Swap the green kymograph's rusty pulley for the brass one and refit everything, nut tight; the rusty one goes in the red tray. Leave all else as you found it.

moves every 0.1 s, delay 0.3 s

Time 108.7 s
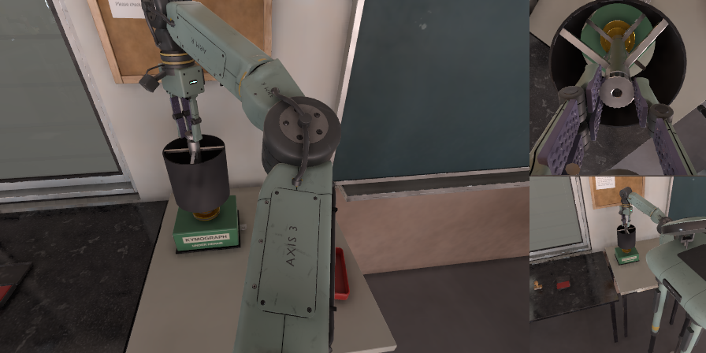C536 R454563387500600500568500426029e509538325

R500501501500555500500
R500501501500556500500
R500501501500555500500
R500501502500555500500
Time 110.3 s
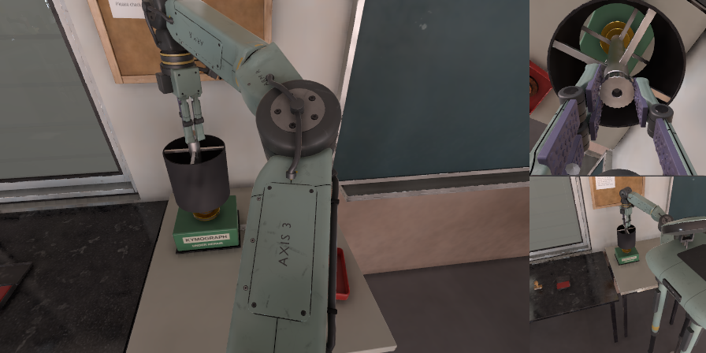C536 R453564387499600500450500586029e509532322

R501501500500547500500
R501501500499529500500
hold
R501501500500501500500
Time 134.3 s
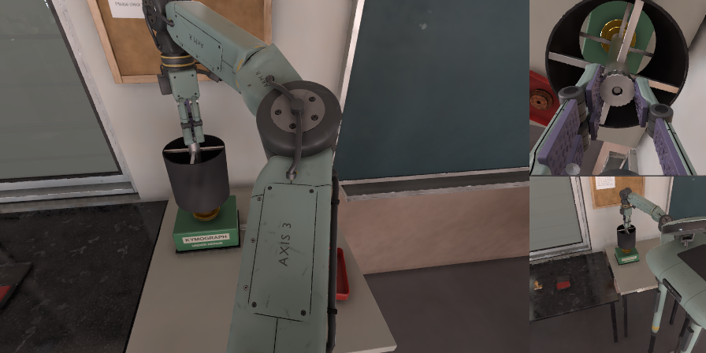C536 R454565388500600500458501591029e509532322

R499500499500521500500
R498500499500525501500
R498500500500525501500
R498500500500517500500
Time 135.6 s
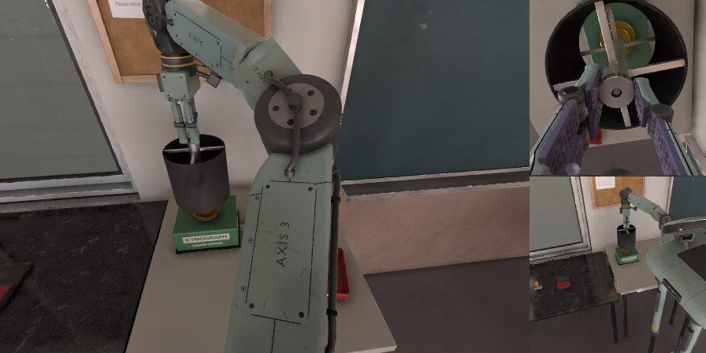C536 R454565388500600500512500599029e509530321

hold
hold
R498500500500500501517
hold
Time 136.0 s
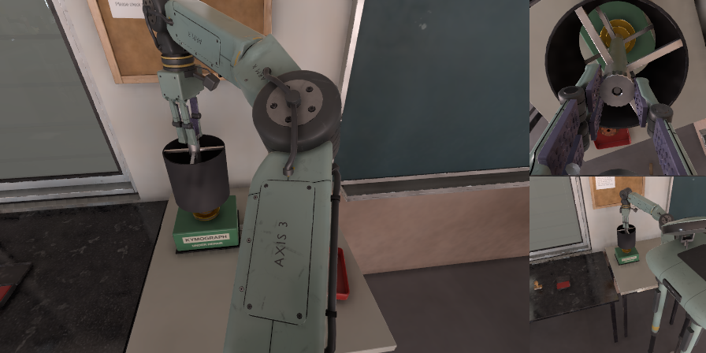C536 R454565387500600500534500594029e508529320

hold
hold
hold
hold
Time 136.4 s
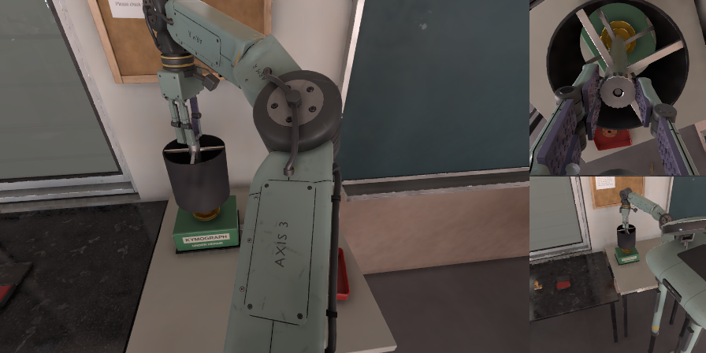C536 R453565387499600500535501594037e509529320

R500495500500500500524e499501501
R500485500e495500501
R502481494e499498499
R505482482e512497495
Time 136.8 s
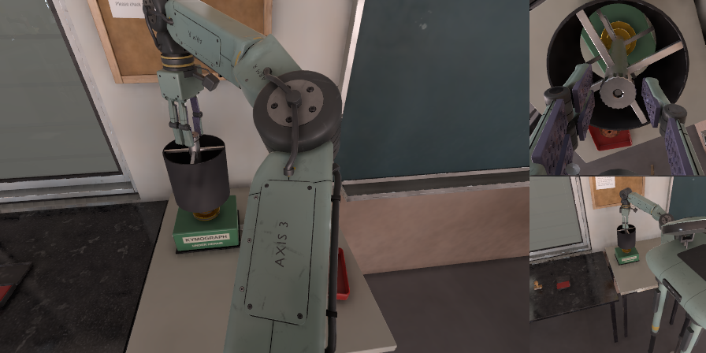C536 R453565387499600500535501594046e509529320

R509487469e528497491
R513491457e539496486
R514493453e540496482
R513494452e536497481
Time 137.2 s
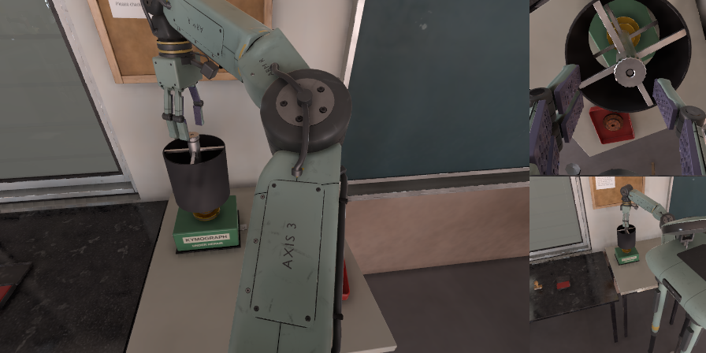C536 R455557382499600500535500594070e510528319

R510496460e527498485
R508497471e518499489
R505499484e509500494
R502500493e503500498
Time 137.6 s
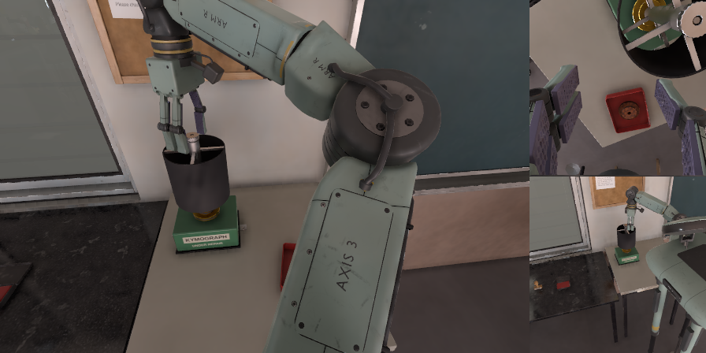C536 R461554362499600501535499594070e527527312

Re500500501
hold
hold
hold
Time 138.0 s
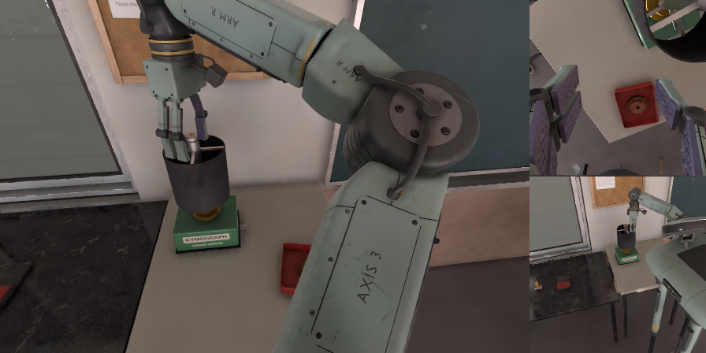C536 R463553356499600500535500594070e532526309

hold
hold
hold
hold
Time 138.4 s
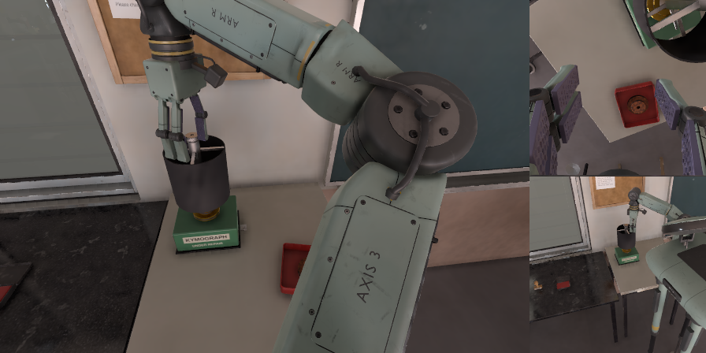C536 R463554356499600500535501594070e532526309

hold
hold
hold
hold
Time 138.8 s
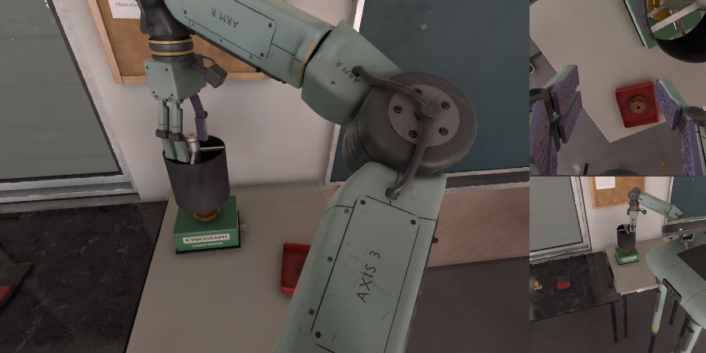C536 R463554356499600500535501594070e532526309

done
